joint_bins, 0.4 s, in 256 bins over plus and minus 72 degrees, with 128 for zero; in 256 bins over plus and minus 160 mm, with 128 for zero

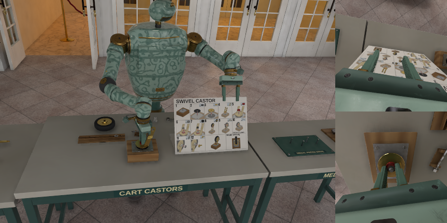R joints 60 23 -57 67 94 -116 -23, 548 -204 91, -2 -1 -100, -100 -9 2, 21. L joints 61 40 -37 101 92 -118 -113, 569 260 300, 49 -10 -87, -19 -98 0, 60. Torso joints 421. Base. Camera 1600 -437 902, -82 28 -50, 29 95 6

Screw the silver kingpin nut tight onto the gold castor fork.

128 128 128 128 128 129 145 0 128 128 128 128 128 128 128 140 128 128 128 128
